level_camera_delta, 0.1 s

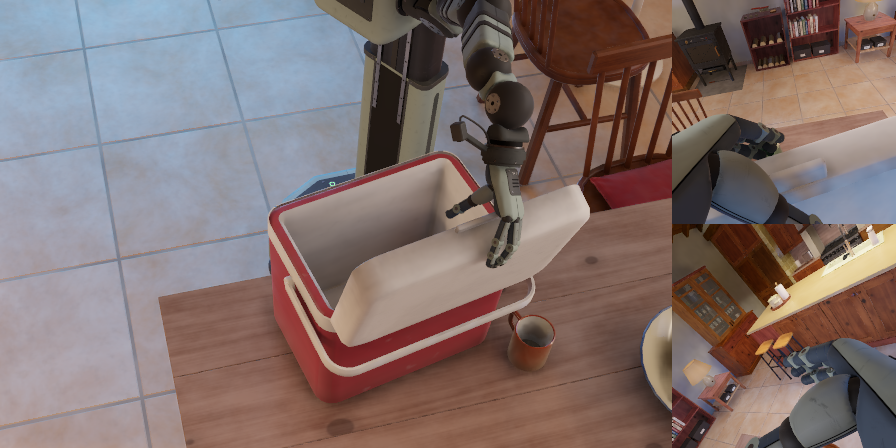R -133 963 1434, 38 10 -92, -92 16 -36, 81, tips 13 -10 103, 18 89 104, 3 90 105, -11 90 102. L 250 1158 905, -52 82 -26, -57 -10 82, 81, tips 13 11 103, 18 -89 104, 3 -90 105, -11 -90 102. Camera 1727, 3 78 62, 100 -4 0

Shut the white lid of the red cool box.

R499500501500500500500 L479498528504495491500t499500500i500501500m500500500r500500500
